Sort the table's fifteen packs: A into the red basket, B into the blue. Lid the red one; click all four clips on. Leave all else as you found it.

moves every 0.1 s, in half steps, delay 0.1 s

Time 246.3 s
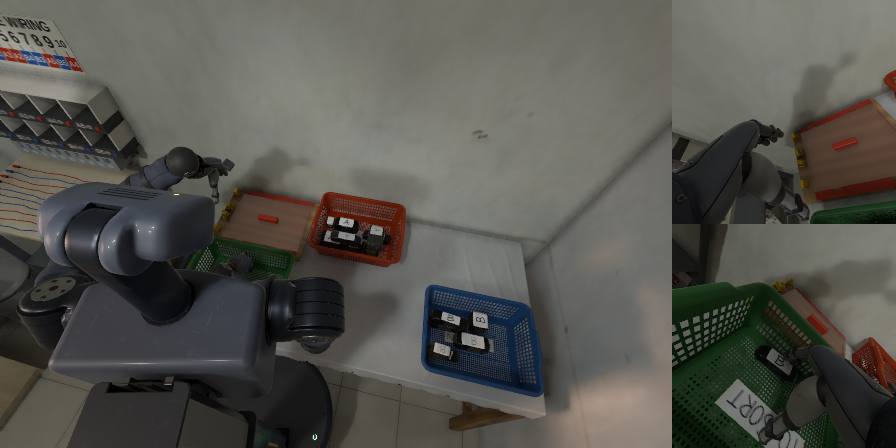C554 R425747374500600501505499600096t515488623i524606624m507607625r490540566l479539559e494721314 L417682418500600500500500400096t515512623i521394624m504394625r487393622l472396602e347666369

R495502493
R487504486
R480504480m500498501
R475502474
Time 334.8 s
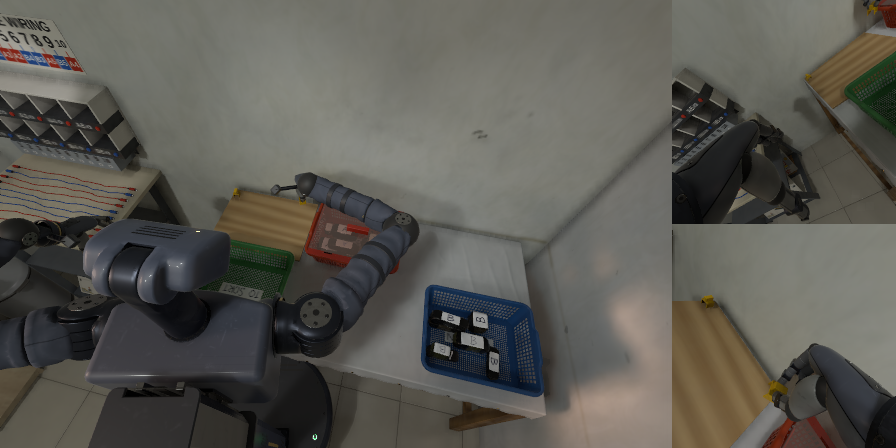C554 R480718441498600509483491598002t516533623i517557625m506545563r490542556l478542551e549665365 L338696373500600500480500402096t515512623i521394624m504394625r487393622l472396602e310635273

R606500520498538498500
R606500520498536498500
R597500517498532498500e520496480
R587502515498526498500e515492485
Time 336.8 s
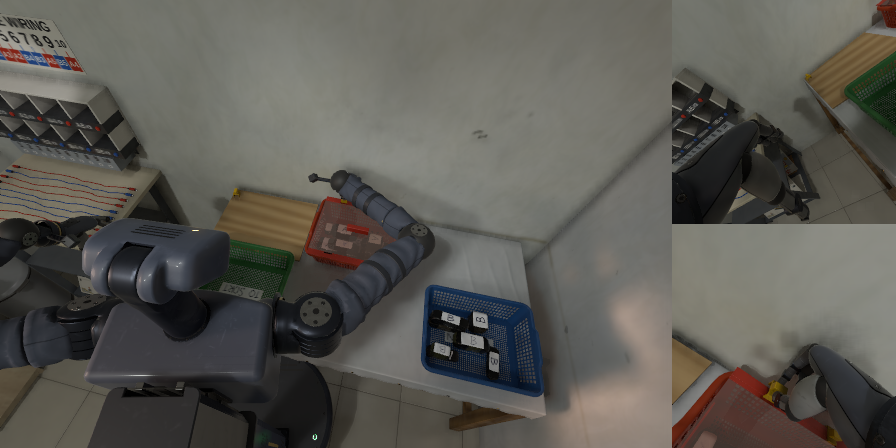C554 R517723447506600506524493597002t516533623i517557625m506545563r490542556l478542551e558666356 L338696373500600500480500402096t515512623i521394624m504394625r487393622l472396602e310634273

R502506498
R502510500
R500510500
R500512500
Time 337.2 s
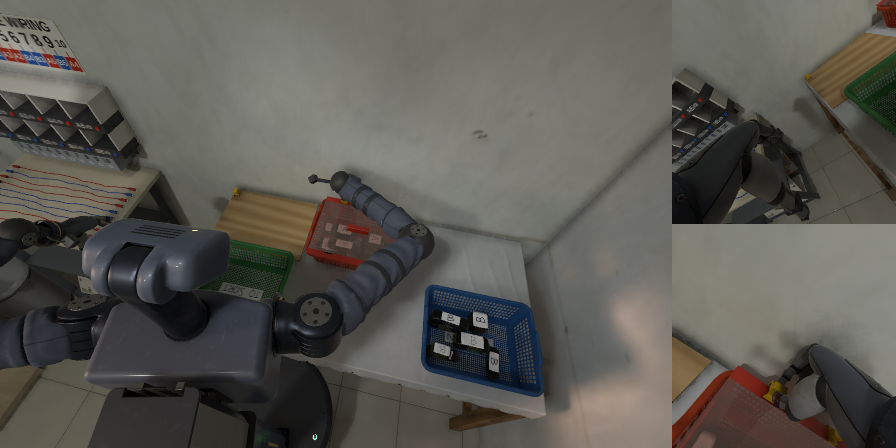C554 R518724447506600506524493597002t516534623i517557625m506545563r490542556l478542551e558667356 L338696372500600500480500402096t515512623i521394624m504394625r487393622l472396602e310634273

R500516500
R502518500
R502500502500500500500
R504496499
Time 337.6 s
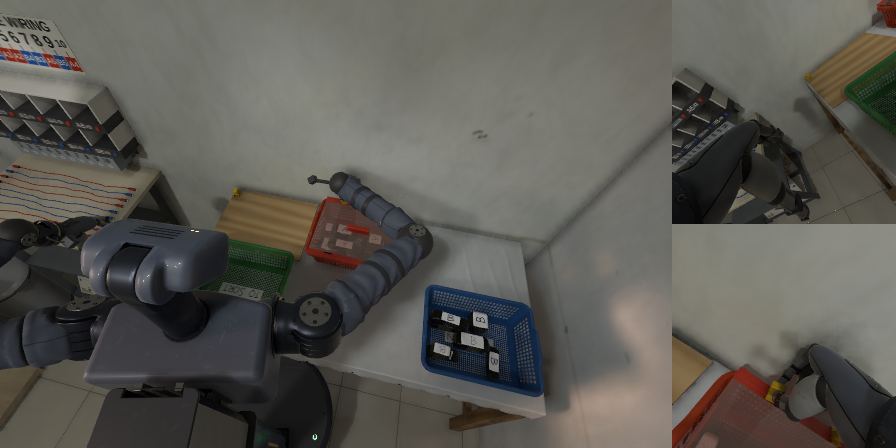C554 R517725448506600506524493597002t516534623i517557625m506545563r490542556l478542551e558667357 L338696372500600500480500402096t515512623i521394624m504394625r487393622l472396602e310634273

hold
hold
hold
hold
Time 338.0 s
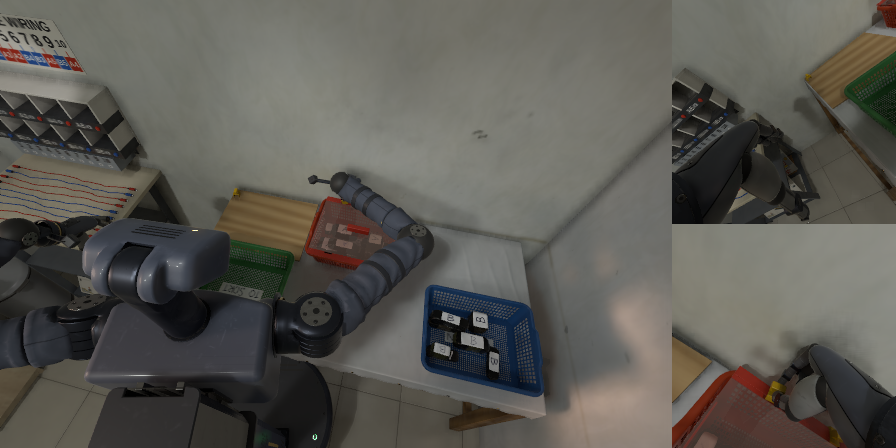C554 R517724447506600506524493597002t516534623i517557625m506545563r490542556l478542551e558667356 L338696372500600500480500402096t515512623i521394624m504394625r487393622l472396602e310634273

R502500500
R504500499498500500500
R502500502
hold
hold
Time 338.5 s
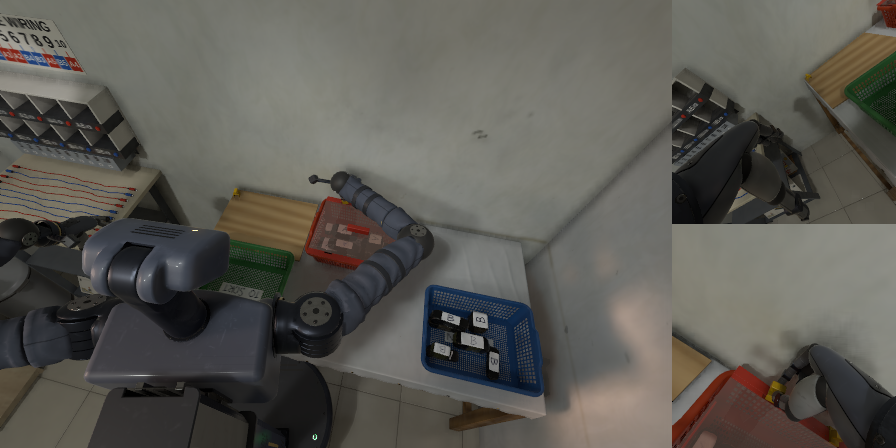C554 R518724448506600505524494597002t516534623i517557625m506545563r490542556l478542551e558667357 L338696372500600500480500402096t515512623i521394624m504394625r487393622l472396602e310634273

R500502500
R500506500
R500510500
R502512500
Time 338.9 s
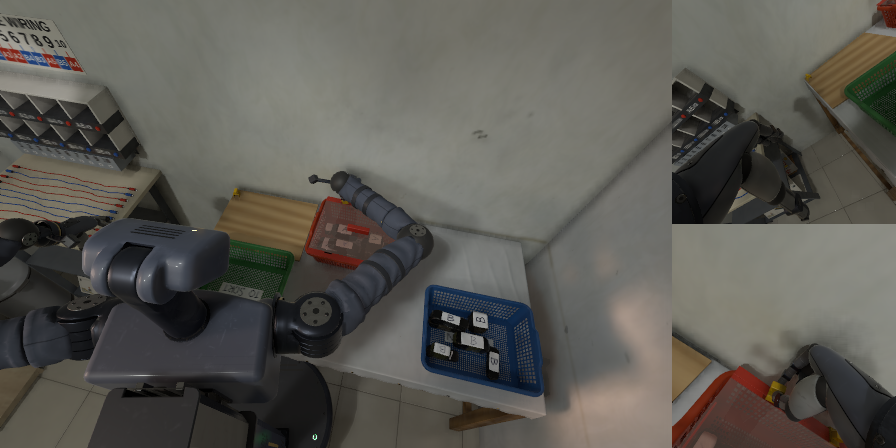C554 R518725448506600505524494597002t516534623i517557625m506545563r490542556l478542551e558667357 L338696372500600500480500402096t515512623i521394624m504394625r487393622l472396602e310634273

R502516500
R504518499
R504498501
hold
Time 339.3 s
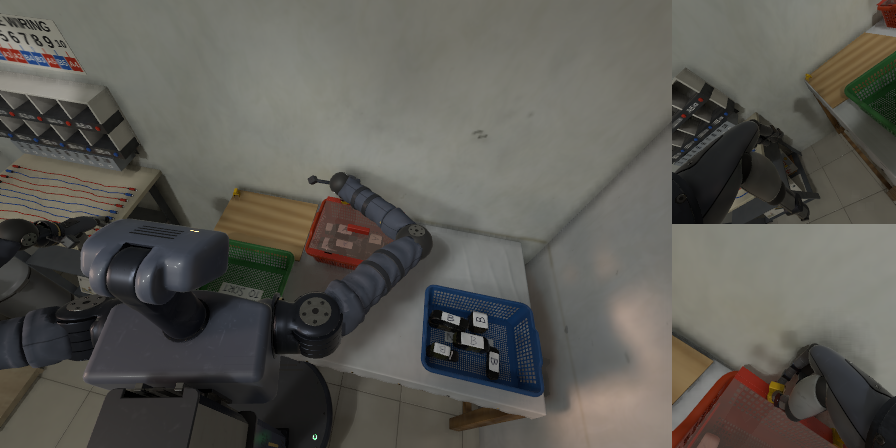C554 R517726448506600506523493597002t517534623i517557625m506545563r490542556l478542551e557668357 L337696372500600500480500402096t515512623i521394624m504394625r487393622l472396602e310634273

hold
hold
hold
hold
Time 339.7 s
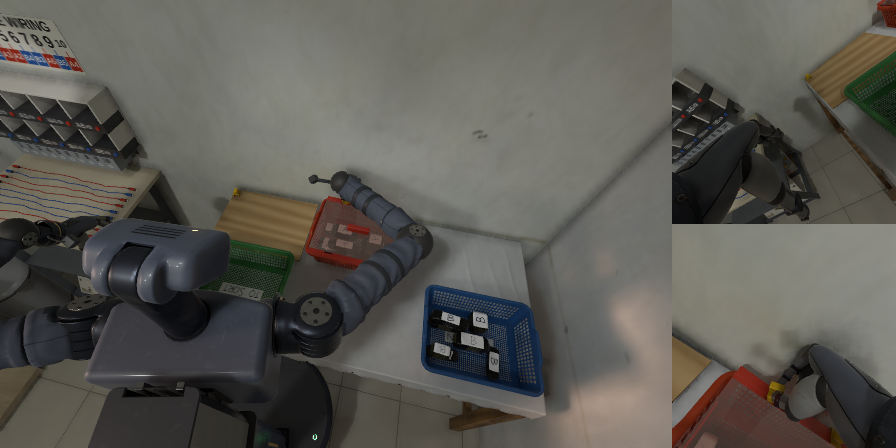C554 R518725448506600505524494597002t517533623i517557625m506545563r490542556l478542551e557667357 L338696372500600500480500402096t515512623i521394624m504394625r487393622l472396602e310634273

R502500498
R501500494
R499500494
hold
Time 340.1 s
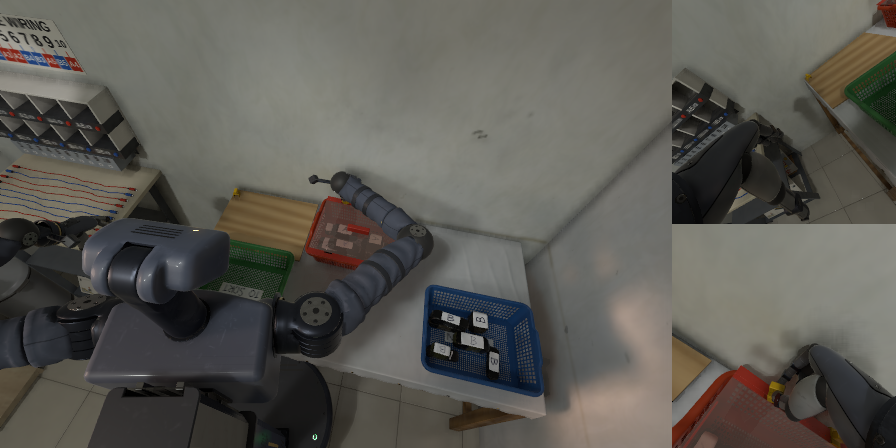C554 R518725447506600505524494597002t517534623i517557625m506545563r490542556l478542551e558667356 L338696373500600500480500402096t515512623i521394624m504394625r487393622l472396602e310634273

R500504498
R500508498
R500510498
R502514500
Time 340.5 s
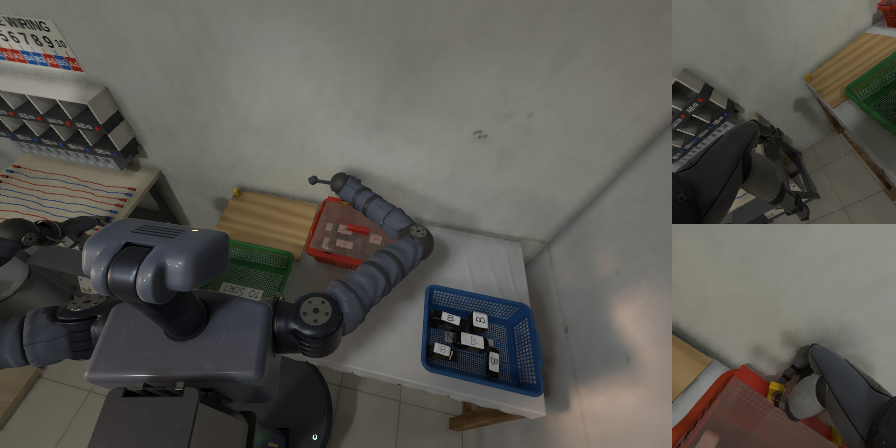C554 R517725447506600505524493597002t517534623i517557625m506545563r490542556l478542551e558668356 L338696372500600500480500402096t515512623i521394624m504394625r487393622l472396602e310634273

R502518500
R502500500
hold
hold
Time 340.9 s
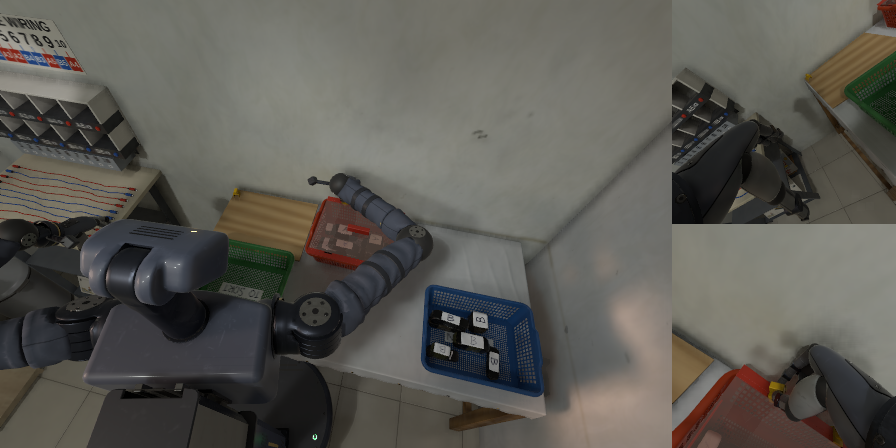C554 R517726447506600505524494597002t517534623i517557625m506545563r490542556l478542551e558668356 L338696372500600500480500402096t515512623i521394624m504394625r487393622l472396602e310634273

hold
hold
hold
R502488500t500510497i502487495r500501500l500500499
